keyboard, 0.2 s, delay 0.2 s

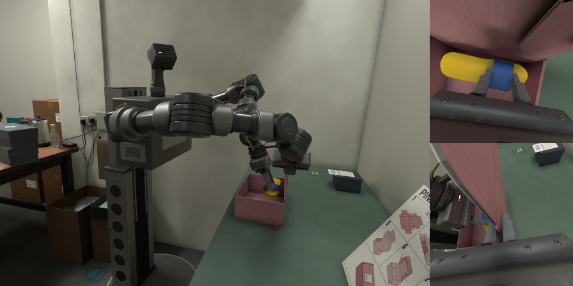R 267 289 849, 19 61 77, 97 0 -24, 8. L 229 376 922, 41 90 -13, -33 1 -94, 40. Base. Camera 493, 1 23 97, 100 -3 0

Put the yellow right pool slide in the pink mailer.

R> x2 L> d2 f26 s1 x5
